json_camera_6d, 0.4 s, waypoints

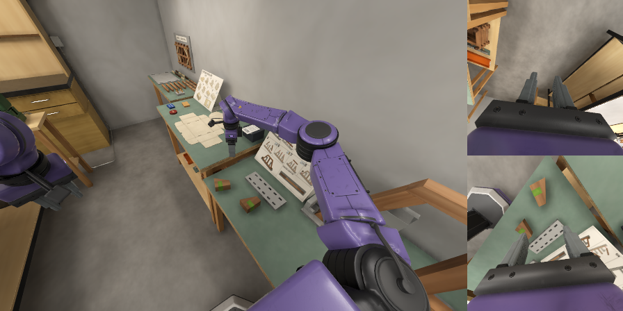R -6 -31 745, 3 75 66, 2 -66 75, 70. L -412 104 381, -24 61 76, -60 52 -61, 33. Base. Head -28 42. Camera 758, 0 -74 -67
{"right": {"position": [-0.006, -0.031, 0.745], "rotation": [-0.999, 0.011, 0.038, 0.021, -0.657, 0.754], "gripper": 0.070}, "left": {"position": [-0.412, 0.104, 0.381], "rotation": [0.765, 0.600, -0.236, -0.597, 0.521, -0.610], "gripper": 0.033}, "base": [0.000, 0.000, 0.000], "head": [-0.488, 0.732]}

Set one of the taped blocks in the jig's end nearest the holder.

{"right": {"position": [-0.052, 0.115, 0.863], "rotation": [-1.000, 0.011, -0.011, -0.015, -0.665, 0.747], "gripper": 0.070}, "left": {"position": [-0.412, 0.104, 0.381], "rotation": [0.765, 0.599, -0.236, -0.597, 0.521, -0.610], "gripper": 0.033}, "base": [0.000, 0.000, 0.000], "head": [-0.488, 0.732]}
